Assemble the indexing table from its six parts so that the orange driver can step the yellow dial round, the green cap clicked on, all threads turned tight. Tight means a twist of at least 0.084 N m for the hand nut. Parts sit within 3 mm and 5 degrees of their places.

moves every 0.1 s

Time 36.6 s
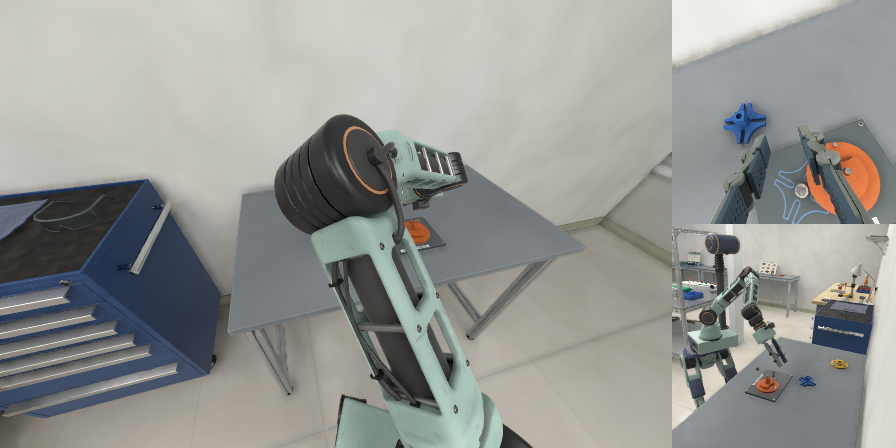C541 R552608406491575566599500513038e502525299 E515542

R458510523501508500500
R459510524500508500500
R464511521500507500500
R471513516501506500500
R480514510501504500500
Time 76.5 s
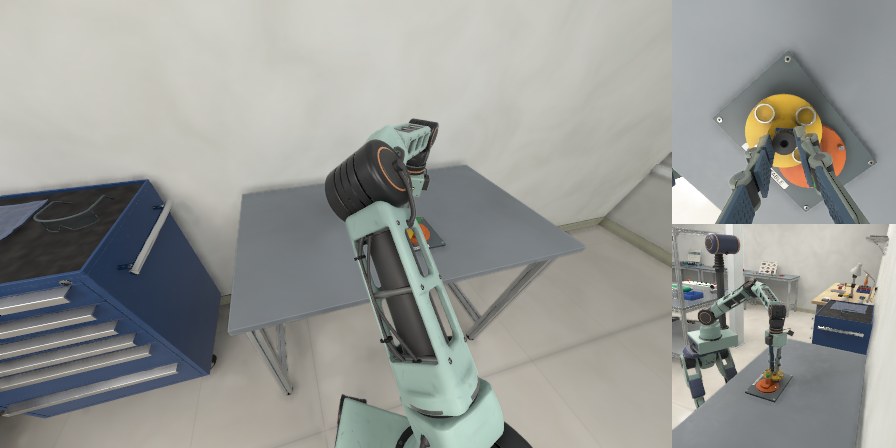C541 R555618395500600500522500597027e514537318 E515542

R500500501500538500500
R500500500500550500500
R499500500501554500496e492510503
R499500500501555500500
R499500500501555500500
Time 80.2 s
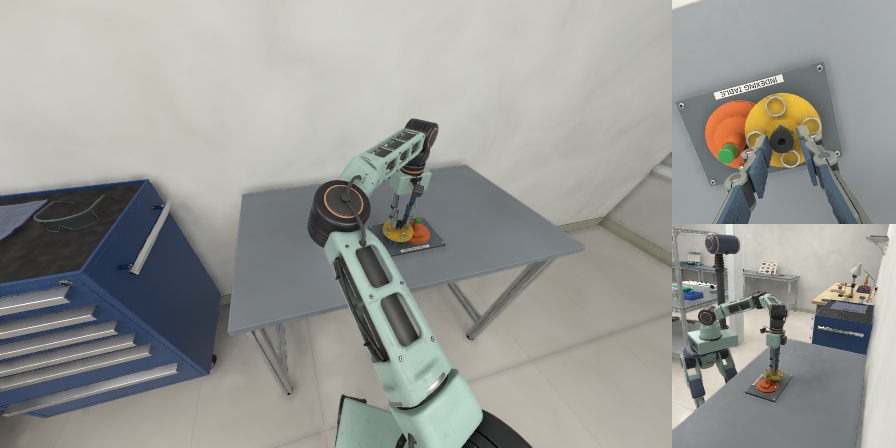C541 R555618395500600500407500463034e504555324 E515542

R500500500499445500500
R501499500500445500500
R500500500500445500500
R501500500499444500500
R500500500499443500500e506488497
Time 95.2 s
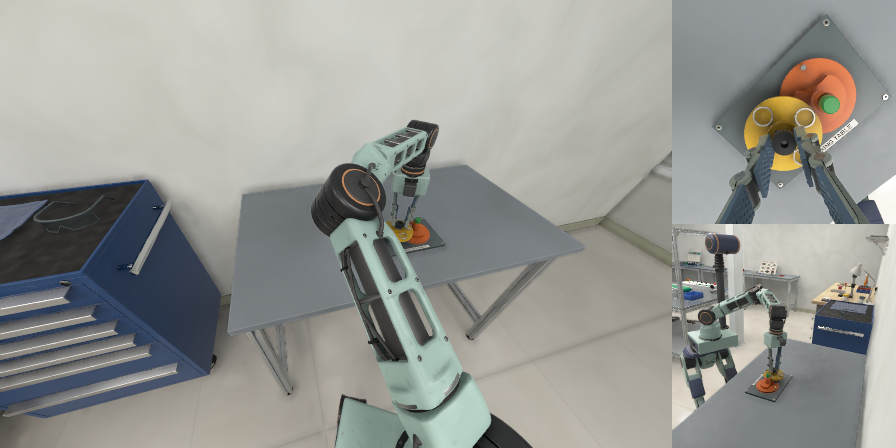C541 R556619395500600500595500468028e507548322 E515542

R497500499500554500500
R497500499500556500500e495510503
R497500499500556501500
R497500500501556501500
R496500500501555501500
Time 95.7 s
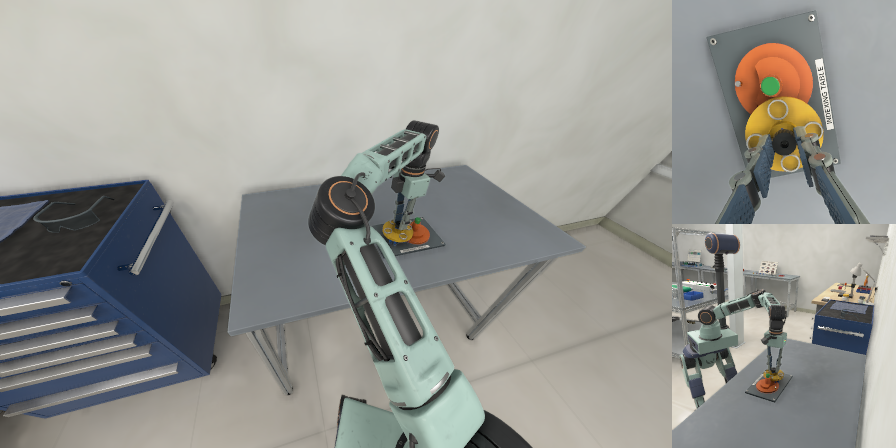C541 R556619395500600500530500405028e505554324 E515542

R496500500501555500500
R496500500501556501500e497507501
R496500501501555501500e501496499
R497500501501555501500e502495499
R497500501501556501500
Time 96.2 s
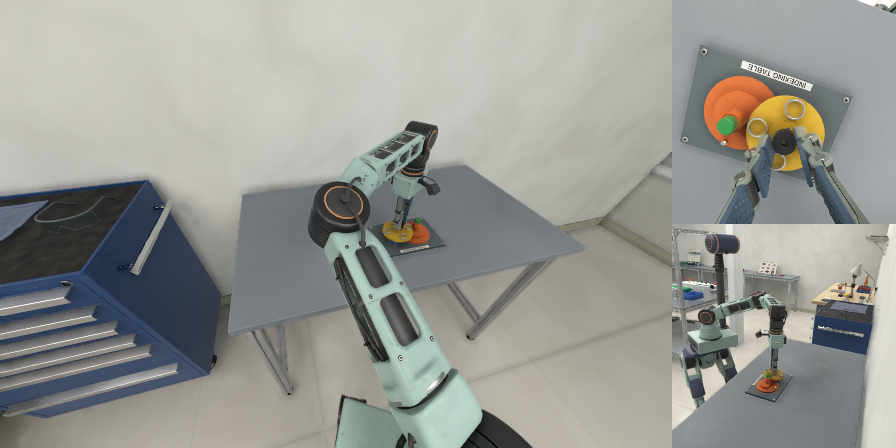C541 R556619395501600499426500432028e504556324 E515542

R497500501501555501500e500499499
R497500501501554500500e500496498
R497500501501553500500
R497500501501545500500
R498500501501532500500
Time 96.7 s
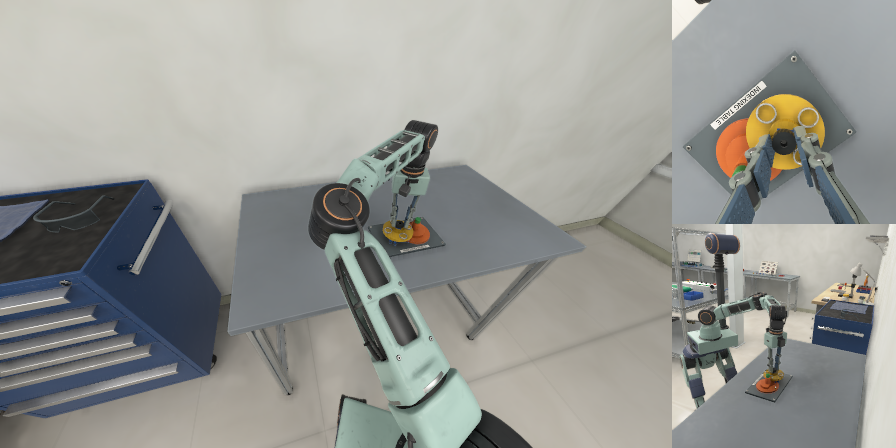C541 R556619395500600499402501522027e504558325 E515542

R498500501501517500500
hold
hold
R500500500500500500500
hold
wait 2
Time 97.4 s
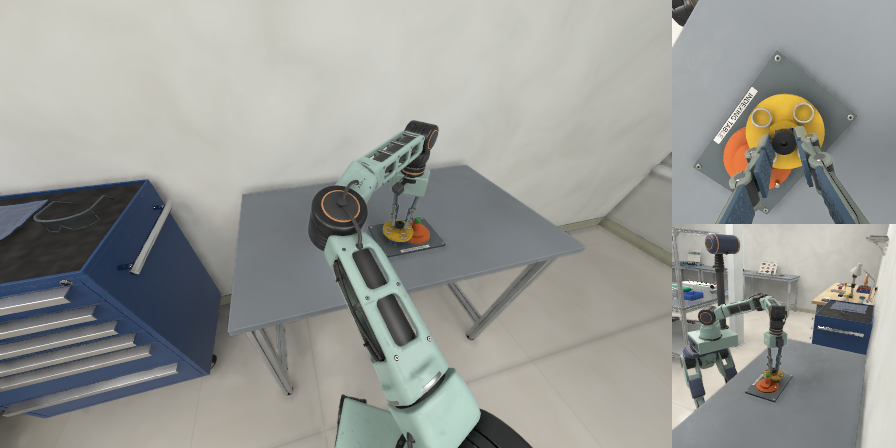C541 R556619395500600500407501537027e503559325 E515542

R499500501500488500510
R498500501500474501507
R498500501500461501500
R500500500500451500500
R500500500499446500500
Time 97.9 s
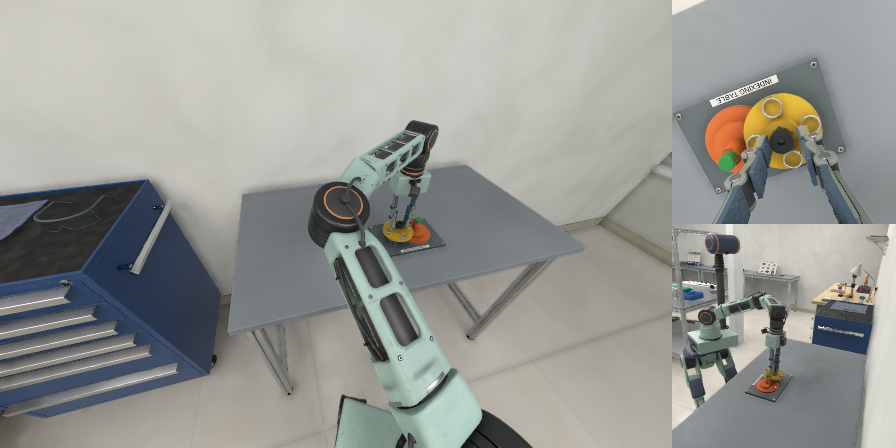C541 R555619395500600500403500474035e504556324 E515542

R500500500499445500500e503489496
R501500500500444500500
R500499500500445500500
R500500500499444499500
R500500500499444499500e504488496
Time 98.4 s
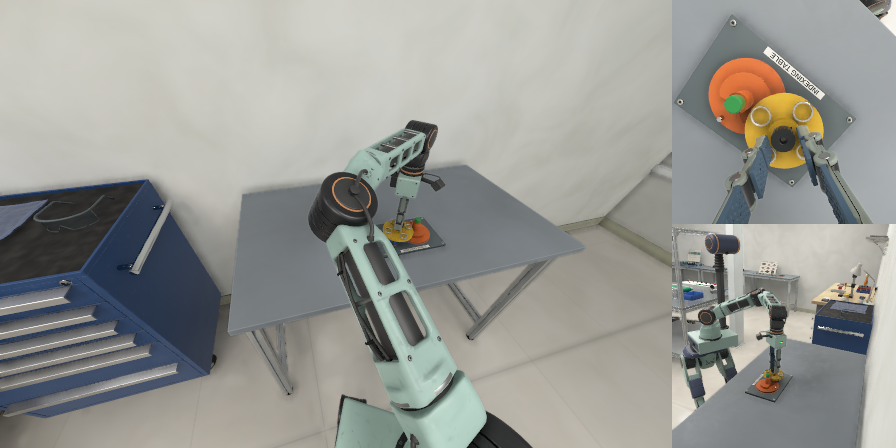C541 R555619395500600499474500403035e506551323 E515542

R500500500500445500500
R501499500500445500500
R500500500499444500500
R500500500499444500500e507487496
R500500500499444500500
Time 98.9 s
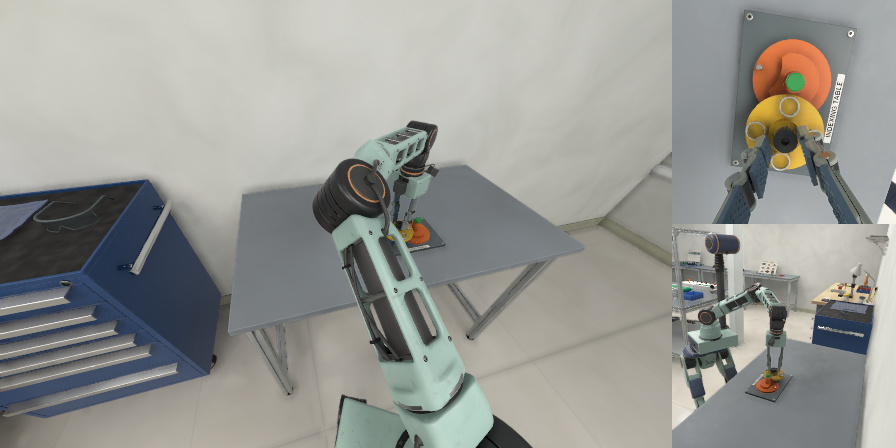C541 R555619395500600500570500429035e509545321 E515542

R500499500500445500500
R500500500500445500500e508488495
R500500500500445500500
R500500500499445500500
R500500500499444500500e510488496
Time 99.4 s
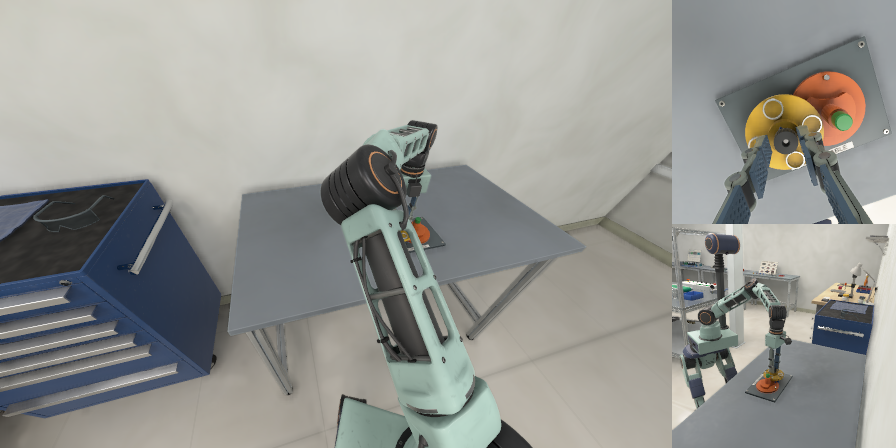C541 R555619395500600499597500524035e513539319 E515542

R500500501500444500500e506492498
R500499500500445500500
R499500500499444500500e500500500
R501500500499447500500
R500501500500457500500e498503501
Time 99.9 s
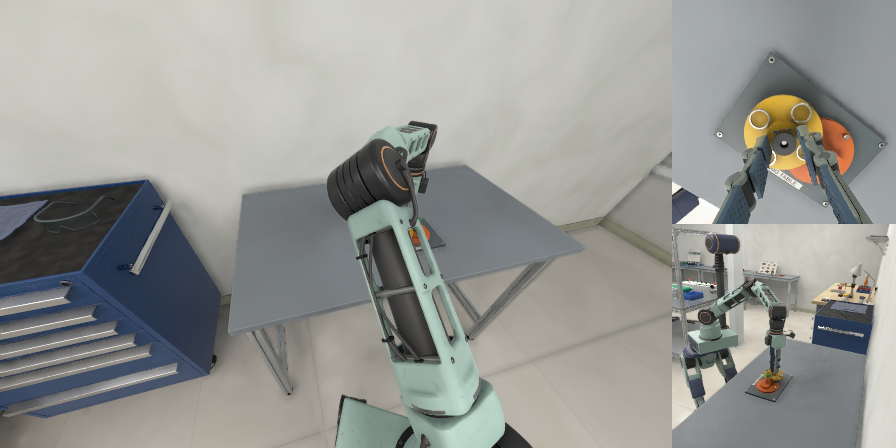C541 R555619395500600500531500595035e515536318 E515542

R500500500500470500489
R499500500500494500500
R500499500500518500500
R500500500500537500500
R500500500500549500500
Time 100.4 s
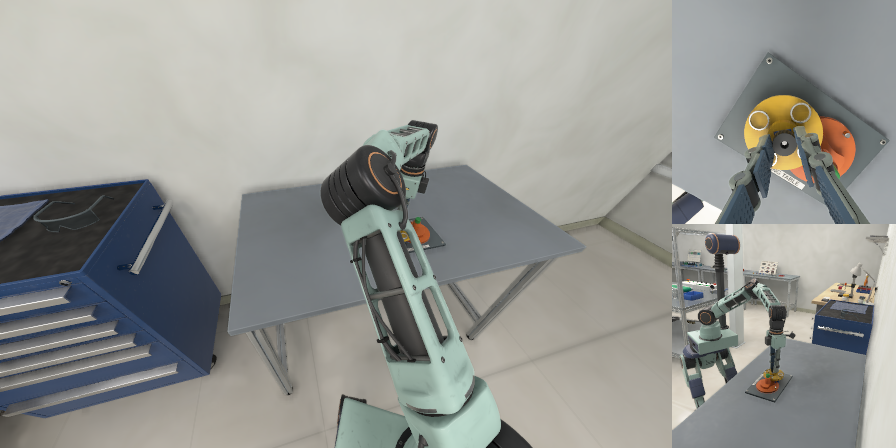C541 R555619395500600500550500586028e513539319 E515542

R500500500501554500493e491510503
R500500499501555500504
R499500499500554500500
R499500499500554499500e492511503
R499500499500554499500
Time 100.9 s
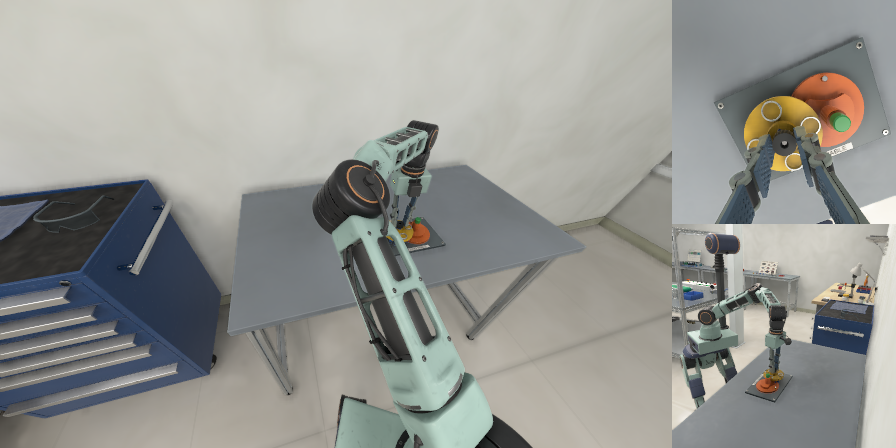C541 R556619395500600500600500502028e509545321 E515542

R498500499500555500500
R498500500501555500500
R498500500501555500500e495509502
R497500500501556500500
R498501500501556501500
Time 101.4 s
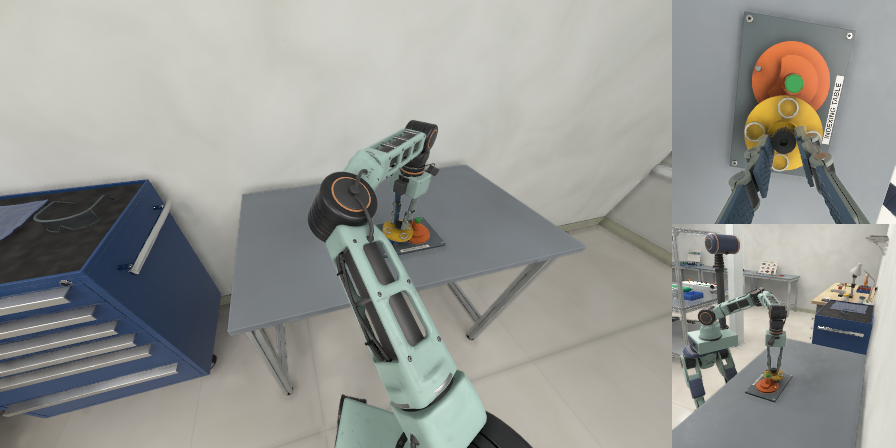C541 R556619395501600500563500422028e505551323 E515542

R498501501501555501500
R498501501500555501500
R499501501500556500500e498509503
R500501501501555500500
R501501500501555500500e500501500
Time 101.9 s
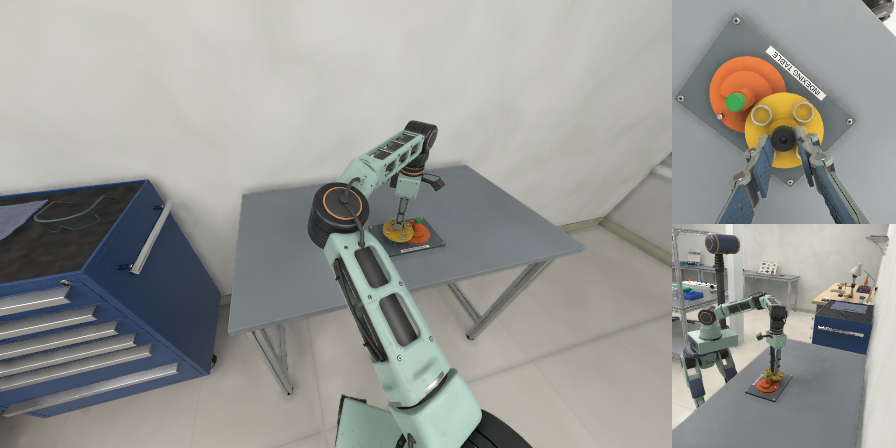C541 R555619395500600500458500409028e504557324 E515542

R500501499501554500500e501497500
R500500499500550500500
R499500499500543500500
R499500499500535501500e501501501
R499500498500528501500e502492498
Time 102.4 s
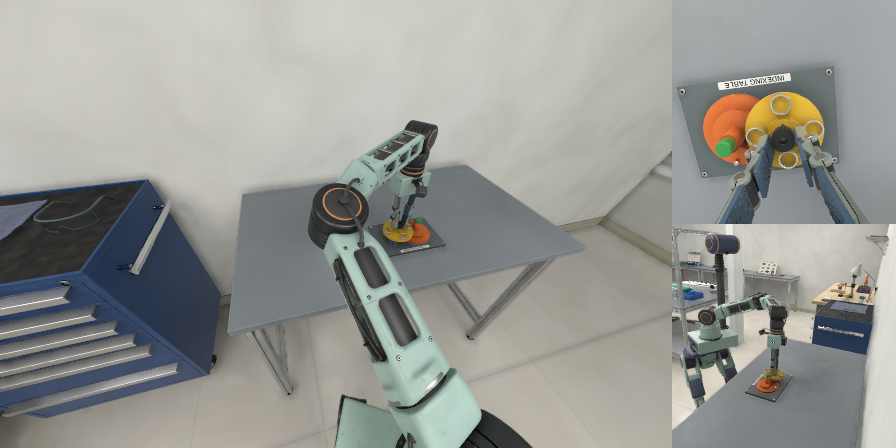C541 R556619396500600500406500466028e504557325 E515542

R499500498500522501500
R498500499500517500500
R498500499499511500500
R498500499500506500500
hold
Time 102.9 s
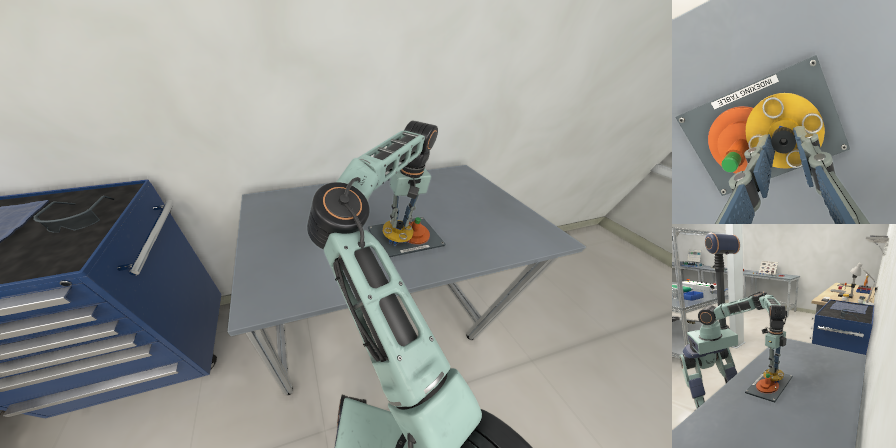C541 R556619395501600500401501488028e504557324 E515542

hold
R498500500499506501500
R498500500499511501500
R498500499500513501500e500499499
R498500499500513500500
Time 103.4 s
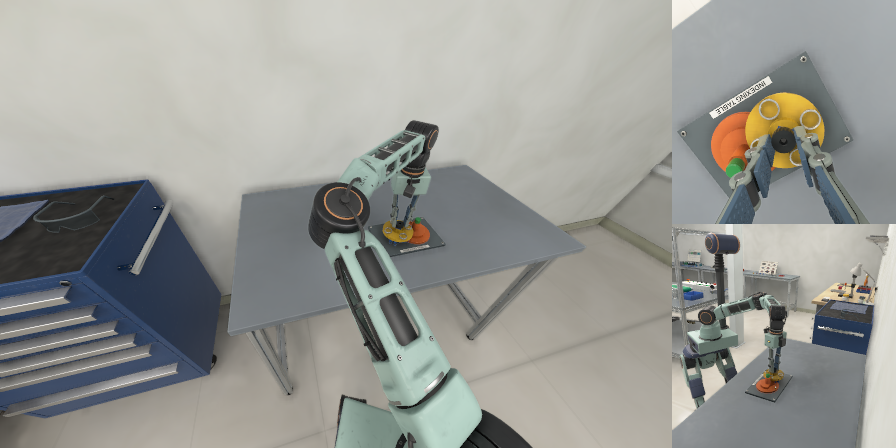C541 R556619395500600500400500504027e504557325 E515542

R497500499500512500500
R497500500500510500500
R498500499500507501500
R498500499500505501500
hold
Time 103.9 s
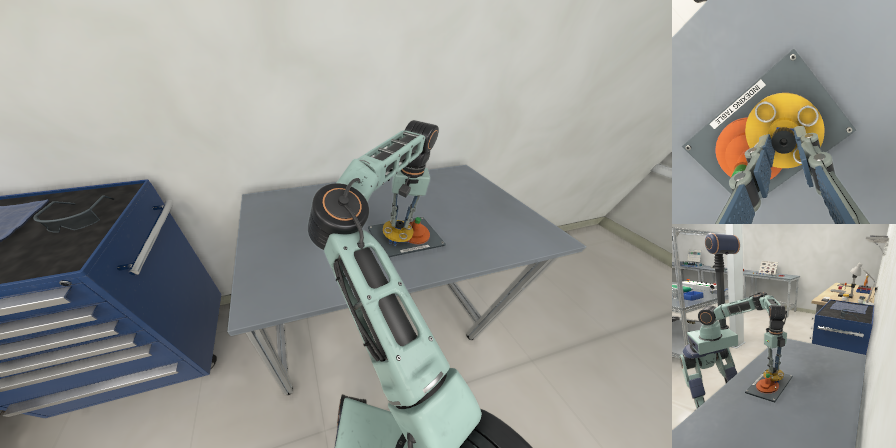C541 R556619395500600500401500517027e504557325 E515542

hold
R500500500500500500500
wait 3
R499500500500500500514
hold
hold
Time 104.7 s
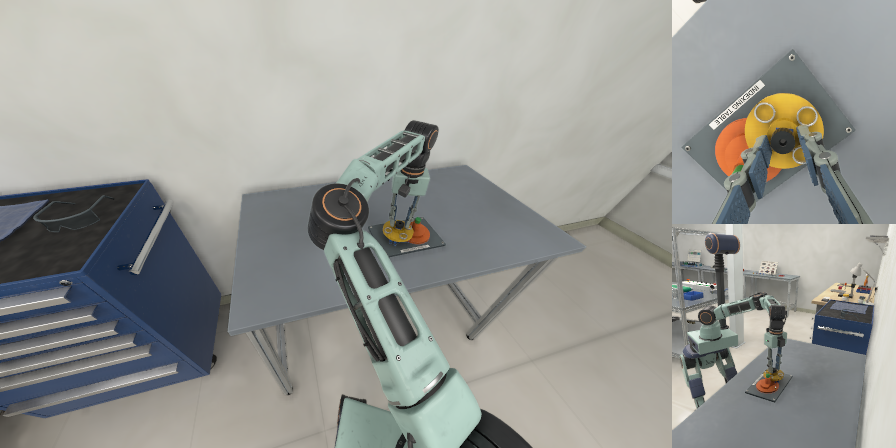C541 R556619395500600500401500517041e504557325 E515542

hold
R501499500
R500494500500501500500
R498486500
R498474500
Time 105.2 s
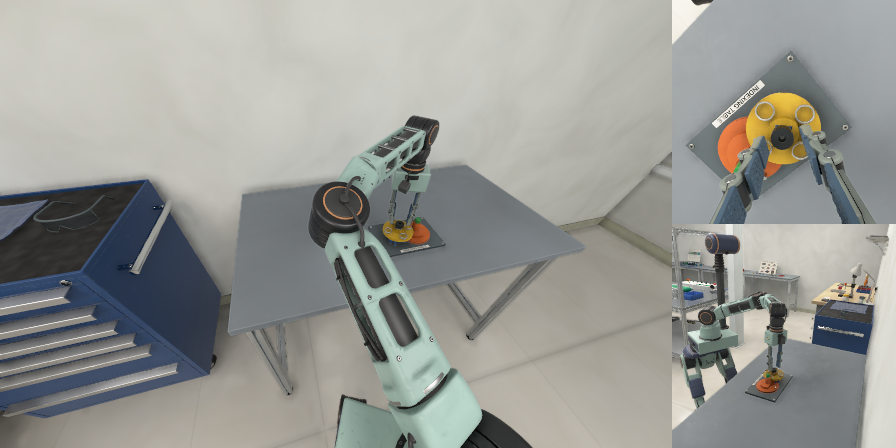C541 R555616395500600500402500518042e504556324 E515542

R500465499
R501461499
R500461500
R500469500
R500479500
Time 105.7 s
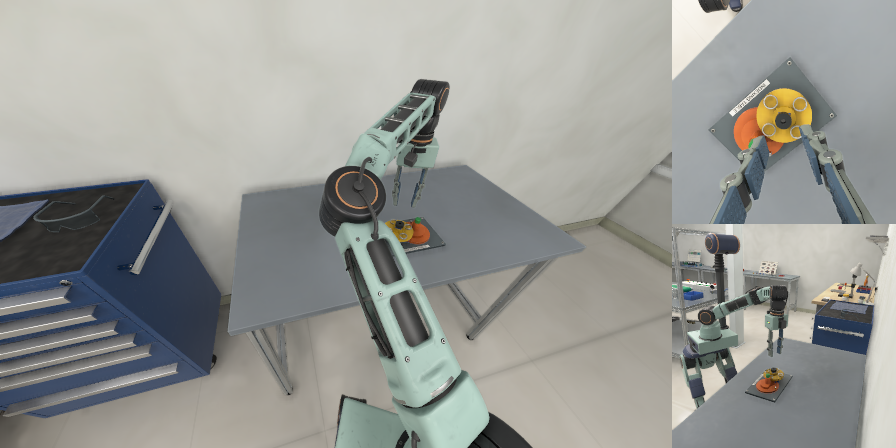C541 R555596395500600500402500517042e509549323 E515542

R500489500
hold
hold
hold
hold
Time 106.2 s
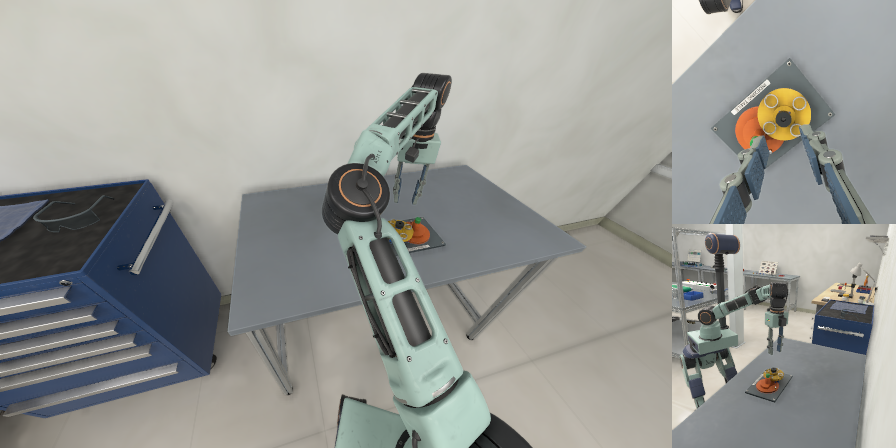C541 R555594395500600500402500517042e510548323 E515542

hold
hold
hold
hold
hold
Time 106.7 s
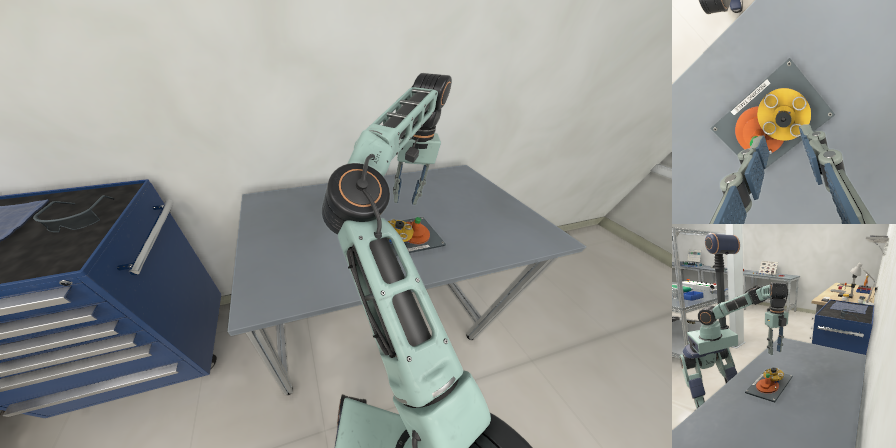C541 R555594395500600500402500517042e510548323 E515542

done
